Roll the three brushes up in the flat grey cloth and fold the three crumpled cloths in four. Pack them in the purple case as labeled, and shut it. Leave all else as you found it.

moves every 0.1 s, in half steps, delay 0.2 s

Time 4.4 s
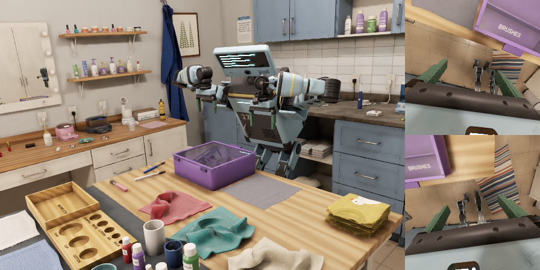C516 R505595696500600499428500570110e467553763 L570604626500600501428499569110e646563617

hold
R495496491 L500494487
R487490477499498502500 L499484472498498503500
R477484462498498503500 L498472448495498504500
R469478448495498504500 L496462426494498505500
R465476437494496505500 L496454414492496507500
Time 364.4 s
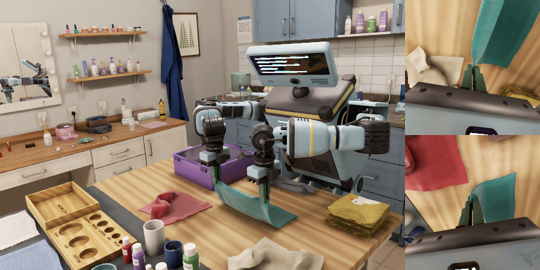C516 R508629529500600500576500564005e502575606 L546630485500600501577499564005e622575474

hold
hold
hold
R506502505 L506502505
R513506510 L513504510
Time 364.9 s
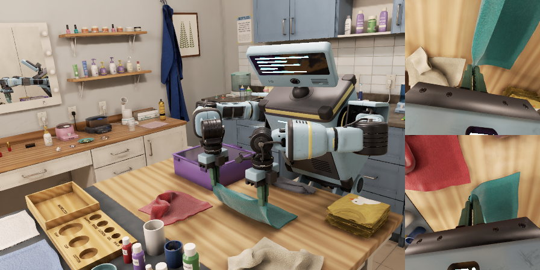C516 R507630529500600500576500564005e503576606 L545632484500600500577500564005e621576474

R521510516 L519510515
R524512521 L525512520500500500500
R526516522 L527516521
R527516521500500497500 L527516521
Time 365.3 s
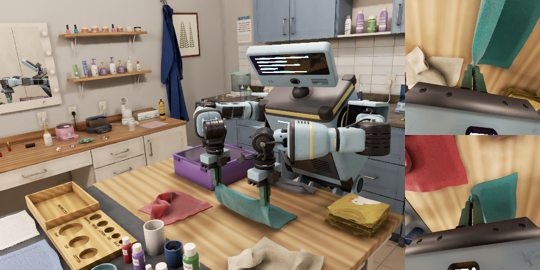C516 R510631530500600500576500564005e502576607 L547633486500600500577500564005e623577473

R527518521 L524518521
R527520521500500500500e493500515 L524520518
R524522521 L524522518
R524522518 L524524518
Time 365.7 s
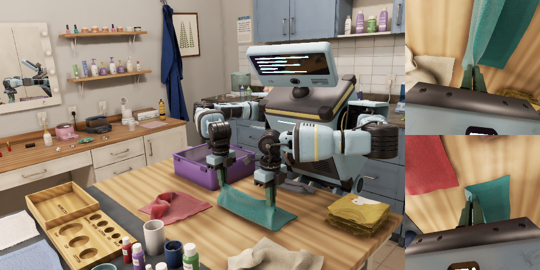C516 R516635535501600500577500564005e500578611 L553636491500600500577500564005e628578471

R524524518 L524524518
R524524518 L522524517e514502495
R521524519 L522524517
R521526519 L521526519
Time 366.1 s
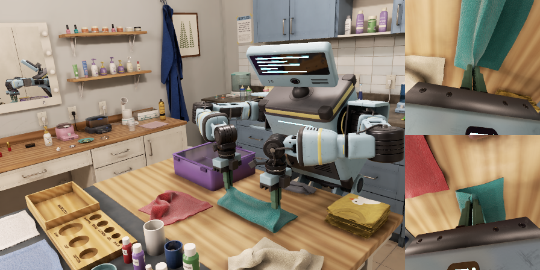C516 R521640539500600500577500564005e499579613 L558641495500600500577500564005e631580470

R522526517 L521528519
R522526517 L521528516
R521526516 L521526516
R521528516 L519526515
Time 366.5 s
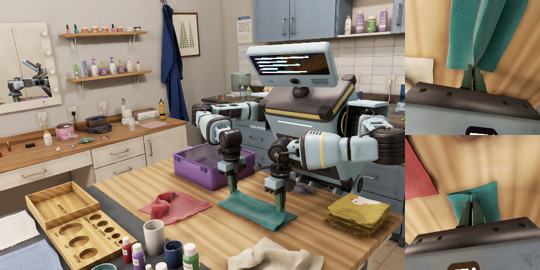C516 R526645543500600500577500564005e498581615 L562647499500600500577500564005e633582469

R517522513 L516522512
R513516510 L511516509
L506508505
R500502503 L503504502500500500500
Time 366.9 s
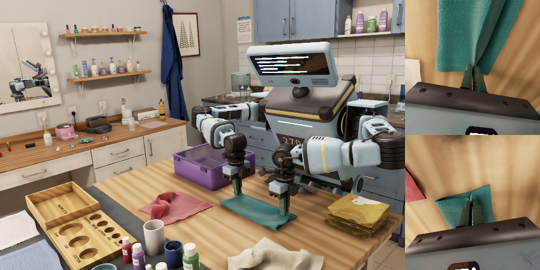C516 R530651546500600500577500564005e497584616 L566652502500600500577500564005e635585468

hold
R500500500 L500502500
hold
hold
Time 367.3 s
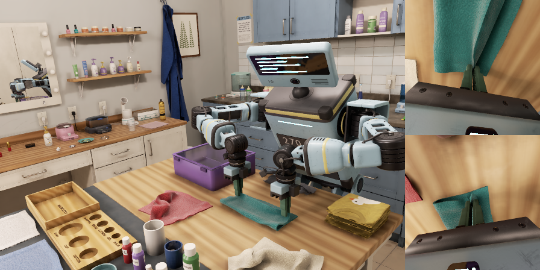C516 R531652547500600500577500564005e497585616 L567653502500600500576500564005e636585468

hold
R500496500504500495500 L502498501504500495500
R502492501507500491500 L502494501507500491500
R502490504513500487500 L502490501511502486500
R504488505515500484500 L505488504515502481500
R505488506517500481500 L506488505517500481500
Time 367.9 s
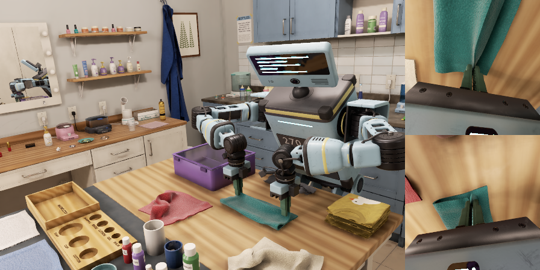C516 R531651547504600502577496564005e497585616 L567652502503600503576496565005e635585468

R506490505517500481500 L506492505517500481500
R508496506516500479500 L506496505516500479500
R508500506515500481500 L505500506515500481500e479502507
R502506504511500489500 L503504502510500487500
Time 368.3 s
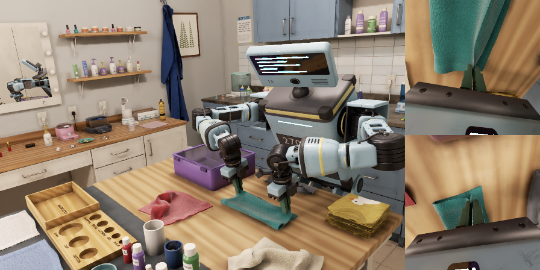C516 R532648548518597516574476562005e498587613 L569650504519597516574476562005e630586470

R498508499506500495500 L500508500505500494500
R497510498502500497500 L498512496
R494510495 L495512494
R494510495 L494510495
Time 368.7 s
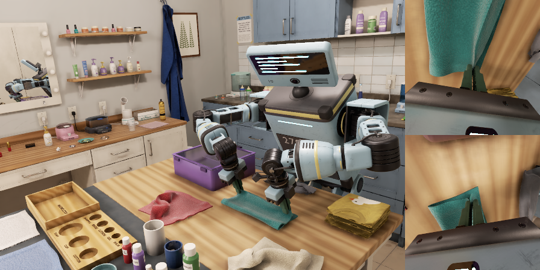C516 R533649549526594522572466560005e499589611 L569651504526594522572466561004e628587471

R495508496 L495506496
L497504498
hold
hold
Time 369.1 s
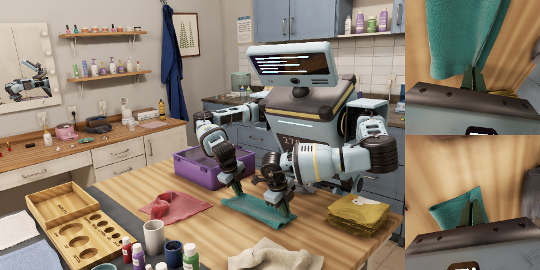C516 R532651548526594522572466560005e499590611 L568653503526594522572466561004e627588471

hold
R502500501499500502510 L503498502500500500510
R503498502 L505498504499500502500
R505498504498498503500 L505496504498500503500
R506498505498498503507 L505496504498500503507
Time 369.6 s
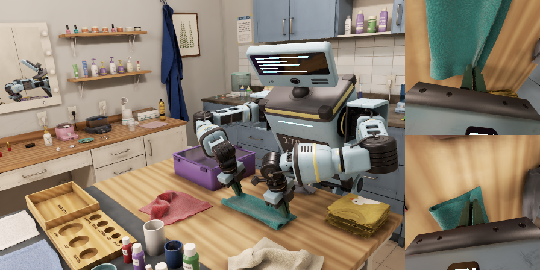C516 R532652548526594521572466560008e499590611 L568653503526594522572466561006e627588471

R505498506498500503500 L506498505498500503500
R505498504498500503507 L506498505498500503507
R505498504498500503500 L506498505498500503500
R505498504496500505507e499488502 L505498504498500503507
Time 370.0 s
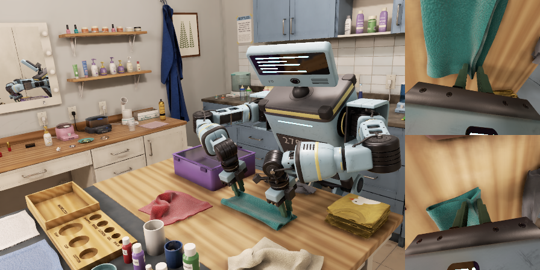C516 R533651549524595520573469561022e499589612 L569652504524595520573469561022e629587470

R505498504496500505500 L505498504496500505500
R505498504496500505507 L505498504495500506508
R505498504495500506500 L505500504495500506500
R504498505495500506507 L505500504495500506507
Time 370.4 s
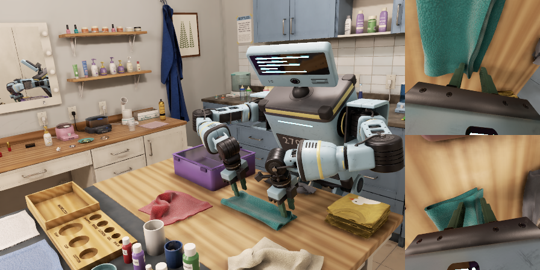C516 R534651550521596518574473562036e498587613 L570652505521596518574472562036e631587470

R505500506495500506500 L506498505495500506500
R505500504495500504500 L505498504496500505500
R504498501496500502500
L502500501
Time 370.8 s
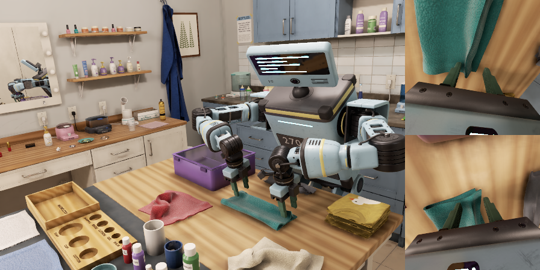C516 R535650551516598514575478563050e498586614 L572652506516598514575478563051e633586469

hold
hold
R499490502496500505500 L499490502496500505500
R497478500493500509500 L498478499491500511500
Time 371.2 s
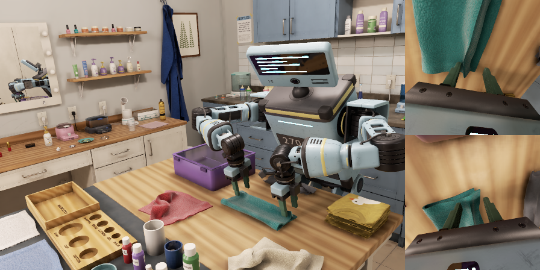C516 R535650551515598512575480563050e498586615 L572652506516598513575480563051e634586469

R494466495491500511500 L495464494487498513500e515474497
R489458491490500513500 L493458487489498511500e514466498
R481456485491500511500 L490456480491500511500
R476458482494500508500 L488458473494500508500
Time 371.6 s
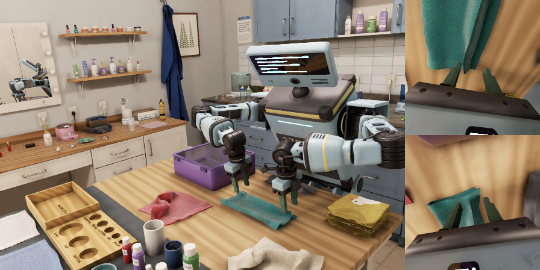C516 R535646551510599508576487564050e497583616 L572647506509599508576488564051e636583468

R475460480495500506500 L488460470494500505500
R475460480495500506500 L486458472494500505500
R479468484496500505500 L490468477495500506500
R486476489496500505500 L492476484
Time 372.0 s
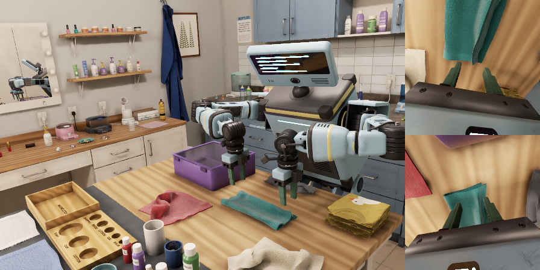C516 R530637547503600503576496564050e498577617 L569638500503600502576496565051e638578468

R492486494 L496488492499500502500
hold
R500502500 L500500500
hold
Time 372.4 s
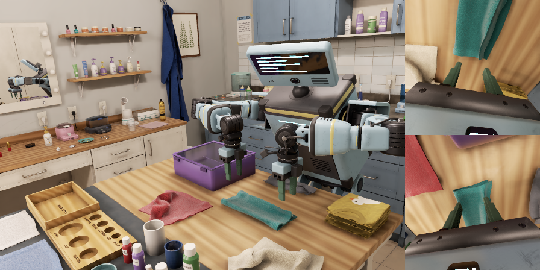C516 R527631545500600500576500564050e498574616 L567632497500600500576500565051e639576468

hold
hold
R502502497500492500500 L502500494
R506502492500484500503 L507498488
R510504487500476500500 L510496480
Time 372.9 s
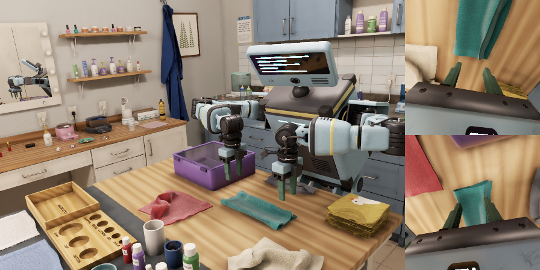C516 R527631545500600500576500565050e498574616 L567632497500600500576500565051e639576468

R511506486500470500500 L513494477500500500497
R512508484500466500500 L514494473
R512506484500464500503 L514494473
R513506483498464499500 L515494474
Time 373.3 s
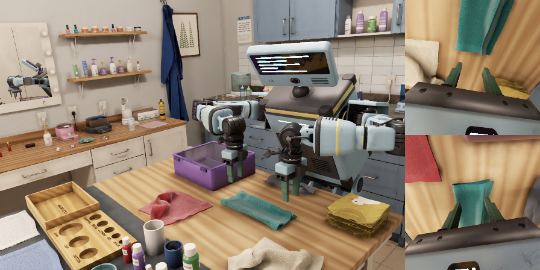C516 R529633542500600500560500580053e499575613 L570631491500600500576500565048e644576467

R512506484498466499500 L515492474
R512508484500466500500e508500483 L512492474
R512508484500464500504 L512494474e521494499
R513506483500464500500 L514494473
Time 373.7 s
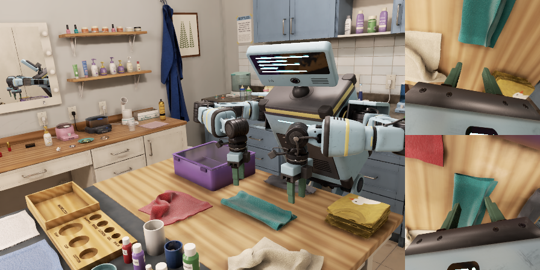C516 R531634539500600500540500592056e500577610 L573630486500600500576500565048e647576467

R513504483500466500500 L514492473
R514508485501466498500 L515496474500502500500
R511506483498466499503 L514494473500502500497
R513508483498466499500 L514494473
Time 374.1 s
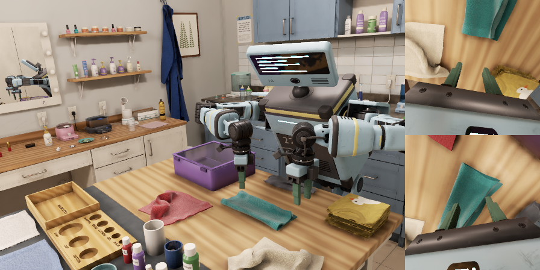C516 R534635535500600500514500599060e503577606 L576629481500600500576500565048e651576467

R513508483500466500500 L514494473
R513512483500466500500 L515492471
R513516483500466500500 L513492470
R513520483500466500500 L513494467
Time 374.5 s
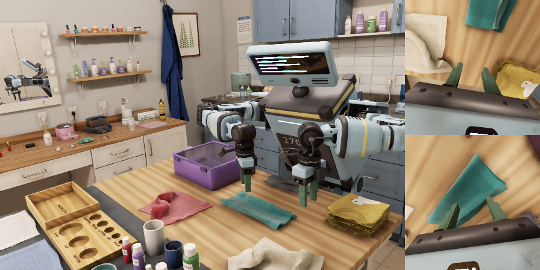C516 R537637531500600500488500599063e505579602 L579627475500600500577500564045e655576466

R515524481500464500503 L515494464
R517530481500464500500 L515494461
R519534479500466500500 L513492460e512496501
R517536478498466499500 L515494458e512494501
